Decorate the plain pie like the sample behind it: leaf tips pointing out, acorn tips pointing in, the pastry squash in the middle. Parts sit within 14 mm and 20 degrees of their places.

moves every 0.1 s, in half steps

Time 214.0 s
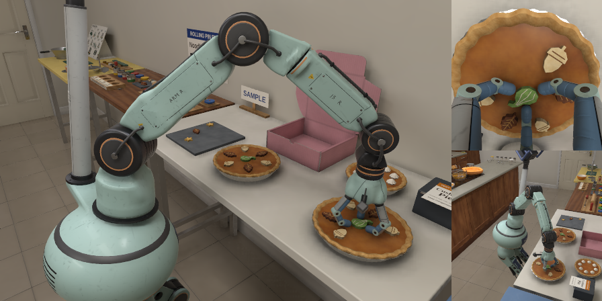C527 R583632409500600501446499584040t500472633i525514633m475514632e511520425

R491464512t500498500i501501500m499501500
R471460541500498500500
R448470570
R434484590500496500500
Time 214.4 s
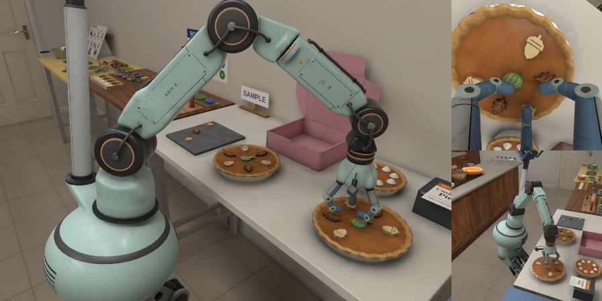C527 R577625418500600501445499584043t500470632i526514633m474514632e504513429

R428494598
R429498600501496502500
R427500601501496502500
R427500601501494502500
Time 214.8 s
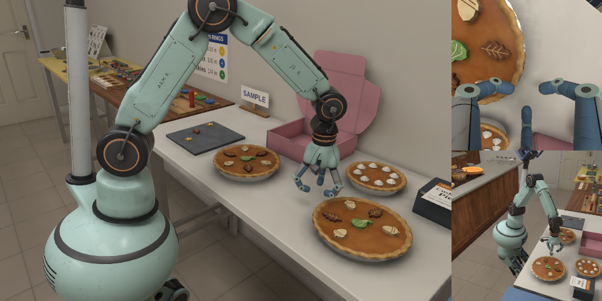C527 R561624439500600500443500582043t500470632i526515633m474515632e492505438

R427500601501494502500
R429500600501496502500
R429500600500496500500
R427500601501494502500
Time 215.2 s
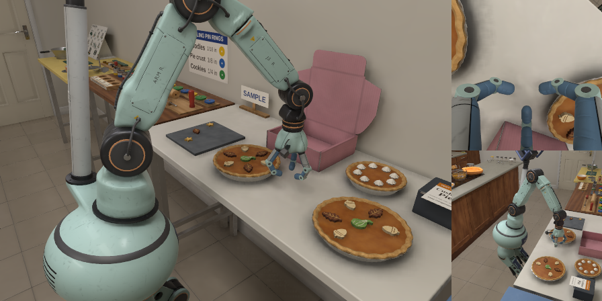C527 R545624461500600499440501580043t500470632i526515633m474515632e482501445

R427502601503494501500
R429502600503494501500
R429500600501494502500
R428500603501494502500
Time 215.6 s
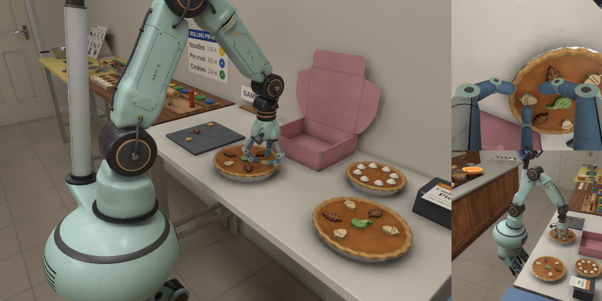C527 R529624483500600499436501577043t500470632i526515633m474515632e475499451

R428500603501494502500
R428500603503494501500
R429500600503494501500
R429500600501494502500
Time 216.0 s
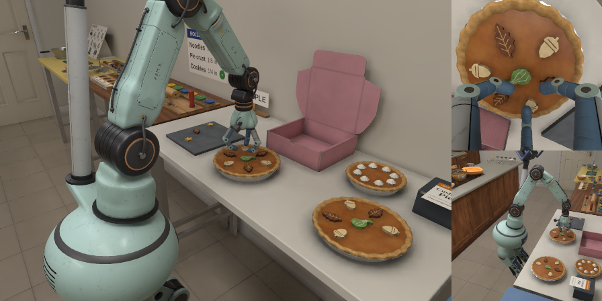C527 R513624505501600499433501574043t500470632i526515633m474515632e471499457

R430500602501494502500
R428500603501494502500
R428500603
R430500602501496502500
